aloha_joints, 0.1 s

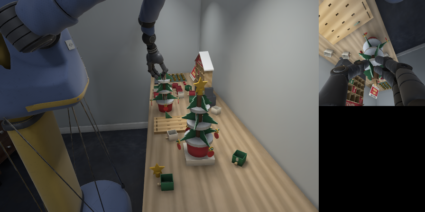R joints 116 12 -118 125 -46 -11 64, 605 143 290, 25 30 -92, -70 71 5, 13, tips 0 -19 177, 15 17 178, -15 17 178. Torso joints 796. Base. Camera 355 -969 611, 19 88 -43, 97 -23 -6
[2.020, 0.210, -2.068, 2.182, -0.796, -0.196, 1.123, 0.09, 0.000, -0.019, 0.177, 0.015, 0.017, 0.178, -0.015, 0.017, 0.178, 0.796, 0.000, 0.000, 0.000]

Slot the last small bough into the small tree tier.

[1.992, 0.278, -2.103, 2.163, -0.713, -0.131, 0.789, 0.09, 0.000, -0.019, 0.177, 0.015, 0.017, 0.178, -0.015, 0.017, 0.178, 0.794, 0.000, 0.000, -0.001]
